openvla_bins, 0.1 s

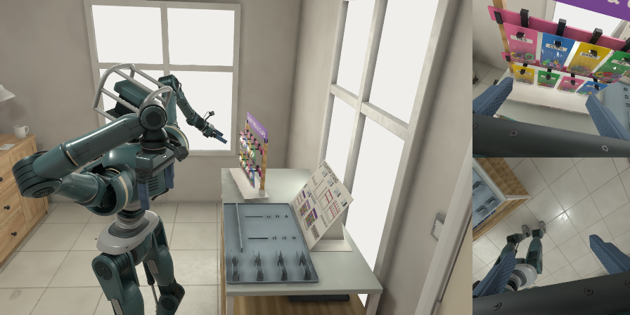R -201 93 862, -3 92 38, -32 35 -88, 110. L -78 -113 1928, 78 48 40, 22 38 -90, 110. Base. Camera 933, 3 -92 -38

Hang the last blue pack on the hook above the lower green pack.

done
